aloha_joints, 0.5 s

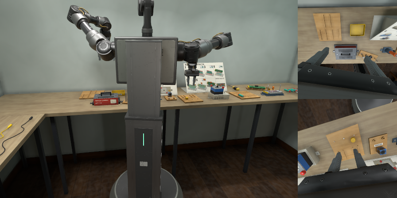R joints 105 49 -117 122 -72 0 148, 437 -335 943, 0 -1 -100, -22 98 -1, 38. L joints -35 135 42 114 -71 31 149, 455 378 1138, 0 0 -100, 0 -100 0, 110. Torso joints 758. Base. Camera -1122 -106 1356, 94 8 -34, 8 -100 0
[-0.610, 2.364, 0.728, 1.996, -1.236, 0.539, 2.597, 1.00, 1.841, 0.863, -2.046, 2.128, -1.257, 0.007, 2.578, 0.34, 0.758, 0.000, 0.000, 0.000]

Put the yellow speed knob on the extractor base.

[-0.608, 2.363, 0.727, 1.996, -1.237, 0.540, 2.596, 1.00, 1.711, 0.793, -2.070, 2.139, -1.181, -0.124, 2.493, 0.35, 0.757, 0.000, 0.000, 0.000]
